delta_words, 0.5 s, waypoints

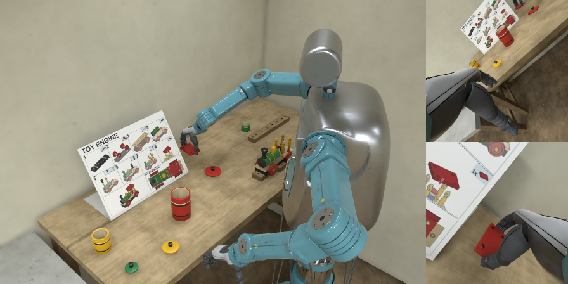R -114 1025 1592, -1 100 1, -66 -1 75, 75, tips 15 4 124, 21 93 125, 4 94 125. L 28 984 834, 0 100 0, 76 1 -65, 96, tips 15 12 123, 21 -106 124, 4 -106 125. Base. Camera 1092, 0 53 85, 100 1 0

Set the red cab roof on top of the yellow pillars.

R right 121 up 149 away 23 ccw 33 close 15t501521499i500487500m500492500 L right 0 B500500500
